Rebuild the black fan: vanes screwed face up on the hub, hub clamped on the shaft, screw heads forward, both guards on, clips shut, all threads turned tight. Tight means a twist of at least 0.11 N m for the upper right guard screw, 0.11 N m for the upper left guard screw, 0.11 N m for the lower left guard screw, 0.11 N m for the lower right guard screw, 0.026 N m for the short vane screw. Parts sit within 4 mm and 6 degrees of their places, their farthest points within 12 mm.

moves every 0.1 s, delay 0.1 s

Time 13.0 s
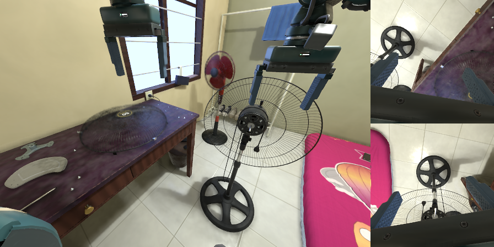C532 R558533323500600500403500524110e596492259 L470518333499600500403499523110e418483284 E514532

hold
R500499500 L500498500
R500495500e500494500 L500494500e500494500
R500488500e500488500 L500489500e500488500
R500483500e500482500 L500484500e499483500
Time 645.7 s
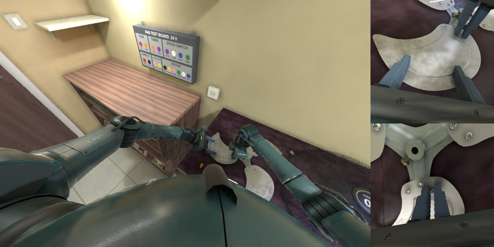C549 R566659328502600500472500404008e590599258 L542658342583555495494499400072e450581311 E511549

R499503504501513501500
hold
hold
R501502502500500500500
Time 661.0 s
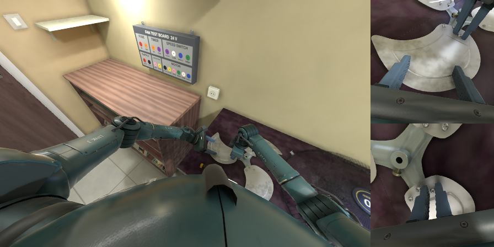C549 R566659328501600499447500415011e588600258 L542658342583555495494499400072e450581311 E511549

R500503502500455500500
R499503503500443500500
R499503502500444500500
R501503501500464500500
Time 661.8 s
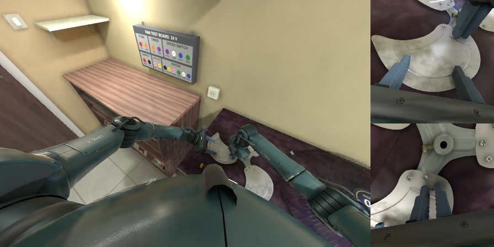C549 R565659328501600500530500405011e594595260 L542658342583555495494499400072e450581311 E511549

R503505501
hold
hold
R503505501499500500495
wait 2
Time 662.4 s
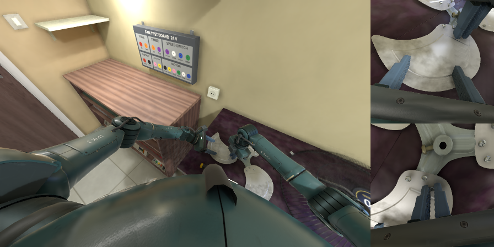C549 R565660328501600500530500405009e594595261 L542658342583555495494499400072e450581311 E511549

hold
R503505502500504500497
R503505502500522500500
R503505502500542500500
R502505502500552500500
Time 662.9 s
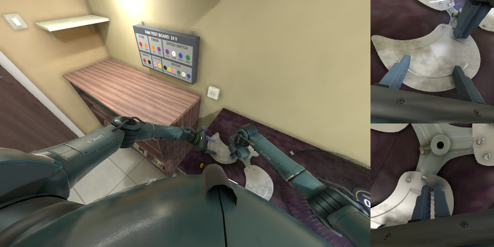C549 R565660328501600500519499402008e594596260 L542658342583555495494499400072e450581311 E511549

R502505502500554500500
R501505502500554500500
R501505502500551500500
R502505502500534500500
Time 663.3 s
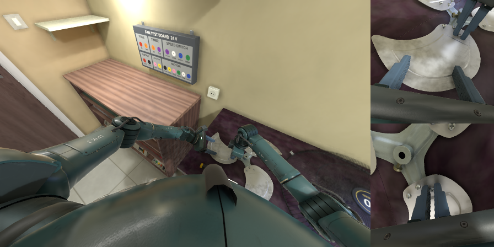C549 R566660328501600500448500415008e589600258 L542658342583555495494499400072e450581311 E511549

hold
hold
R502505501500502500500
hold
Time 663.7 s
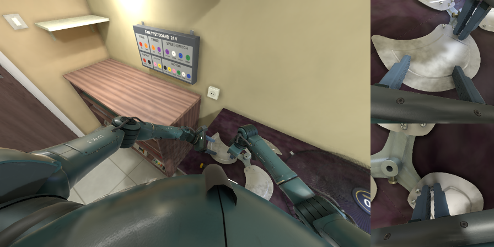C549 R565659329501600500426501433007e587601257 L542658342583555495494499400072e450581311 E511549

hold
R501502502500500500500
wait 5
R500502501
hold
R500502501499500500505
R501502501499500500504
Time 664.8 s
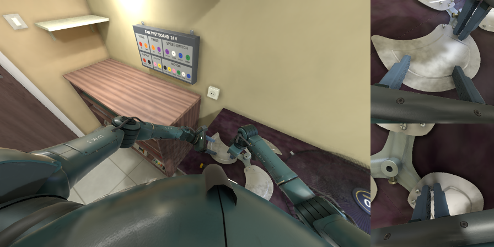C549 R565659328501600500425501434007e587601257 L542658342583555495494499400072e450581311 E511549

hold
hold
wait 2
R501499502
R502496502500501500500
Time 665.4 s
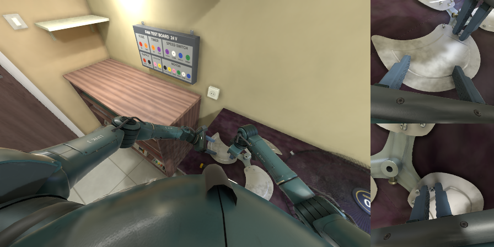C549 R565659328501600500425501434011e587601257 L542658342583555495494499400072e450581311 E511549

R502495502
R501496501500497500503
R501498502500477500500
R501500504500455500500
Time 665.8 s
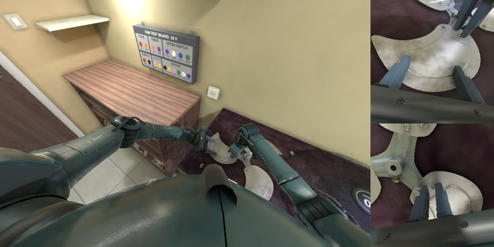C549 R566657328501600500426501433014e587601257 L542658342583555495494499400072e450581311 E511549

R503501506499444500500
R503501508499442500500
R505501510500442500500
R504502511500442500500
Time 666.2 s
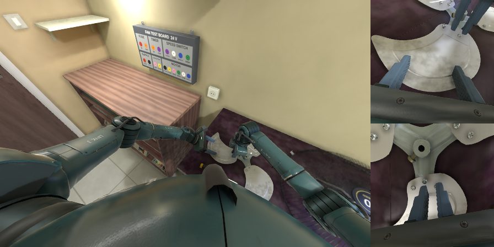C549 R567657330501600500490500401014e593596261 L542658342583555495494499400072e450581311 E511549

R505502512499442500500
R505502512499442500500
R505501510500442500500
R504501509500443501500
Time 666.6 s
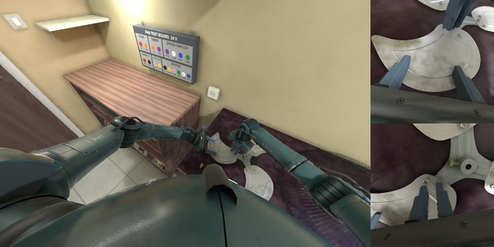C549 R568657335501600500568499426014e596590267 L542658342583555495494499400072e450581311 E511549

R503502507500442500500
R502502505500446500500
R501502503500466500500
R501501502499487500500
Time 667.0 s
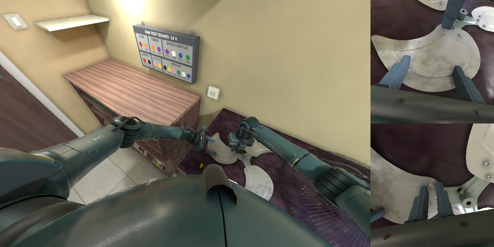C549 R570657337501600500600499499014e598585270 L542658342583555495494499400072e450581311 E511549

hold
hold
hold
R500502501500500501500
R500504502
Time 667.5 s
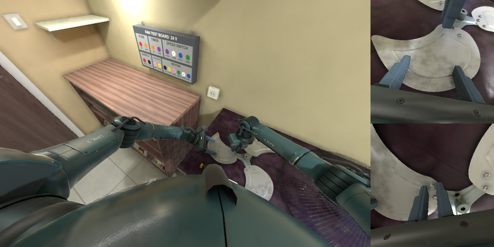C549 R570657337501600500599499511014e598584271 L542658342583555495494499400072e450581311 E511549

R501505502500500501500
R500506502
R501507501
R500507501
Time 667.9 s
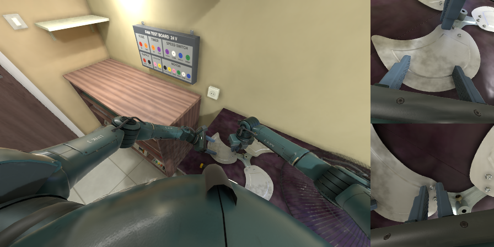C549 R570657337500600500599500511014e597585271 L542658342583555495494499400072e450581311 E511549

R501507501
R500507501
R501502501
hold
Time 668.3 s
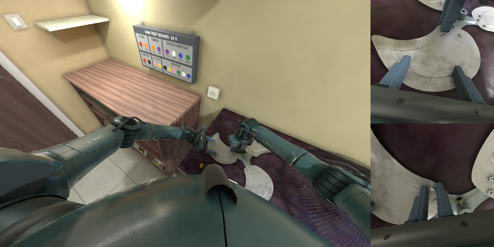C549 R570659338500600500599500511014e597585271 L542658342583555495494499400072e450581311 E511549

hold
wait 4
R501501502
R501501502499499500500
hold
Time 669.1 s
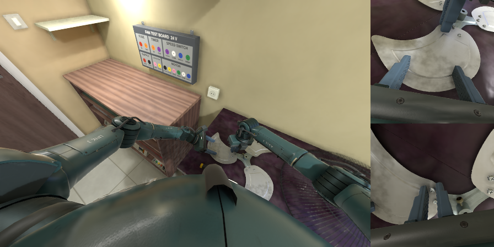C549 R570659337500600500599500511014e597585271 L542658342583555495494499400072e450581311 E511549

R500503501
R500504501
R500505501
R500502501
hold
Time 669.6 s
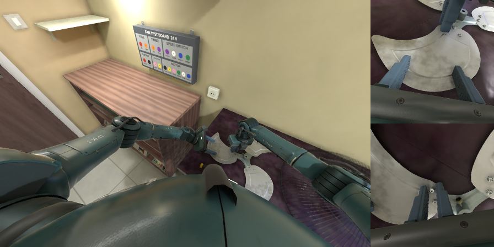C549 R570659338500600500599500512014e596585271 L542658342583555495494499400072e450581311 E511549

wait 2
R501502502
hold
R501501504500500500497
R500501508
R499500509
R498500505
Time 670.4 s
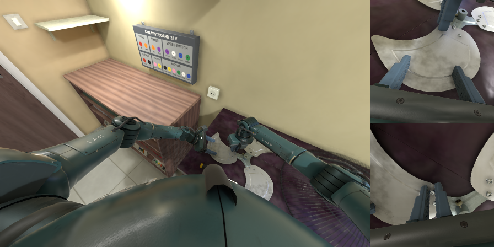C549 R570659339500600500599500512011e596585272 L542658342583555495494499400072e450581311 E511549

R499501498
R501502491
R503503488
R505502493
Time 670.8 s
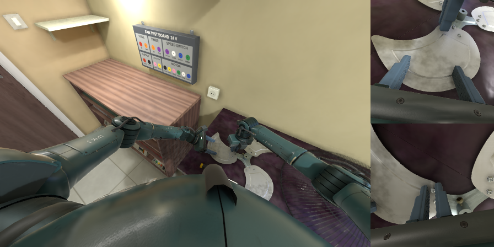C549 R569659337500600500599500512011e596585271 L542658342583555495494499400072e450581311 E511549

R505502503
R502502513
R500501515
R498501510500500500500
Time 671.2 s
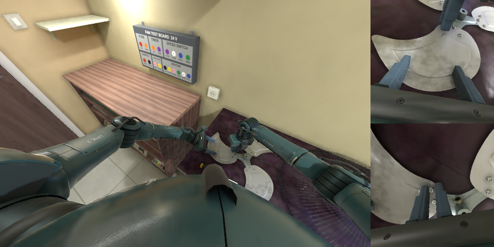C549 R570659338500600500599500512012e597585271 L542658342583555495494499400072e450581311 E511549

R498501501
R499502491
R502502488
R505502494
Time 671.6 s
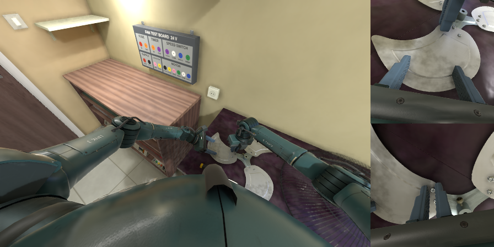C549 R569659337500600500599500512011e596585271 L542658342583555495494499400072e450581311 E511549

R505502503
R502502512
R500502515
R498501510
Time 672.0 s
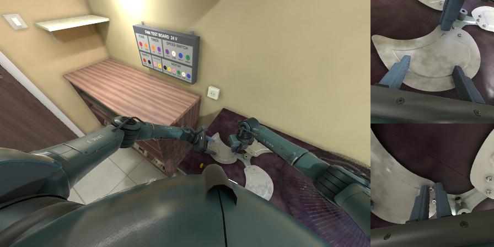C549 R570659338500600500599500512012e597585271 L542658342583555495494499400072e450581311 E511549

R498501501
R499501492
R502502489
R505502494
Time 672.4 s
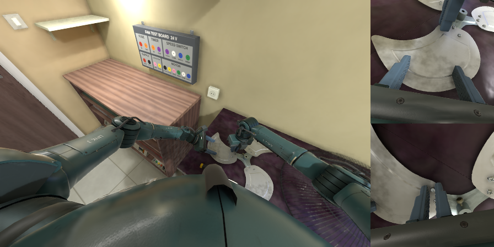C549 R569659337500600500599500512011e596585271 L542658342583555495494499400072e450581311 E511549

R505502503
R502502512
R500502515
R498501510
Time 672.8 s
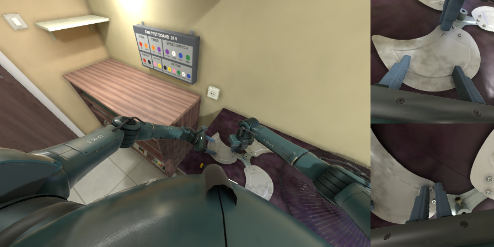C549 R570659338499600500599501512012e597585271 L542658342583555495494499400072e450581311 E511549

R498501501
R499501491
R502502488
R505502494
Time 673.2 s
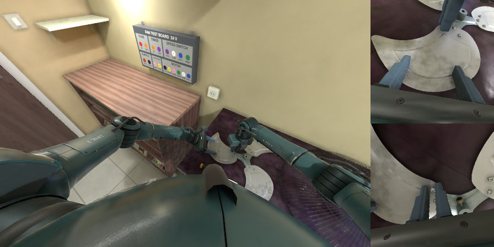C549 R569659337500600500599500512011e597584271 L542658342583555495494499400072e450581311 E511549

R505502503
R502502512
R501502515
R500501511
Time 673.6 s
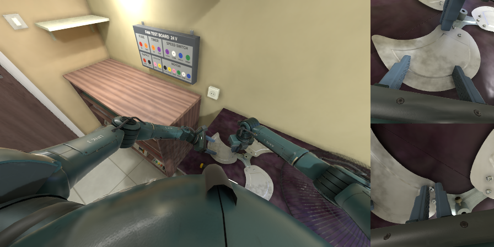C549 R570659338499600500599501512012e597584271 L542658342583555495494499400072e450581311 E511549

R500501504
R501501497
R501502495
R501502497
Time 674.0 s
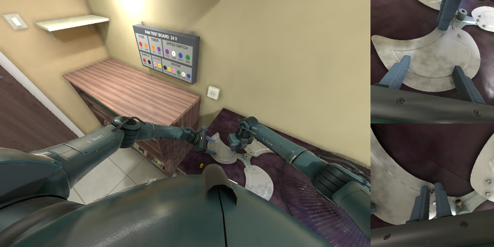C549 R570659339500600500599500512011e596584272 L542658342583555495494499400072e450581311 E511549

hold
hold
R500502505
R499503508
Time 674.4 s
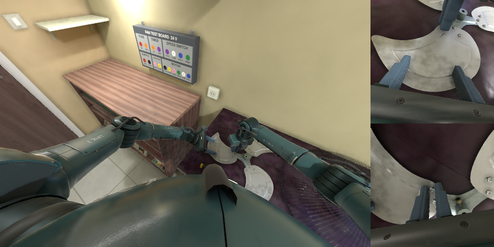C549 R570659338500600500599500512011e597584271 L542658342583555495494499400072e450581311 E511549

R498503507
R497502502
R499502494
R501502488
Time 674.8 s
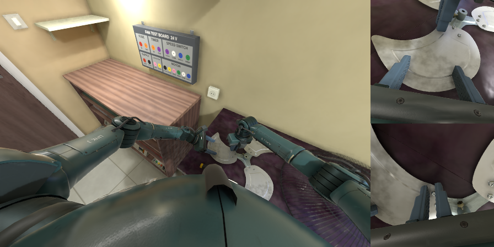C549 R569659339500600500599500512011e595584273 L542658342583555495494499400072e450581311 E511549

R503502491
R505502499
R504501509
R501501514
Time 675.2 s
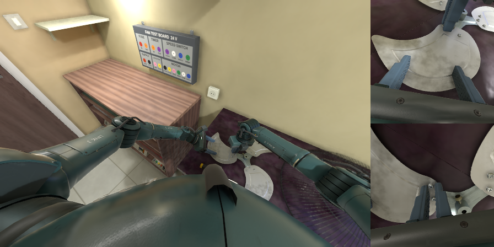C549 R570659336500600500599500512011e598585270 L542658342583555495494499400072e450581311 E511549

R498501513
R497501506
R498502495
R501502488
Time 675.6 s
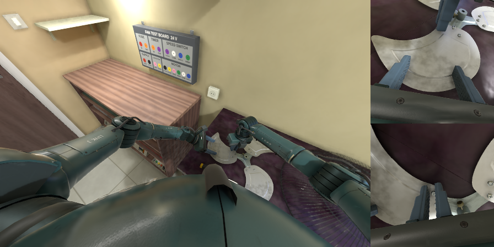C549 R569659339500600500599500512011e595584273 L542658342583555495494499400072e450581311 E511549

R503502490
R505502499
R503502509
R500501515
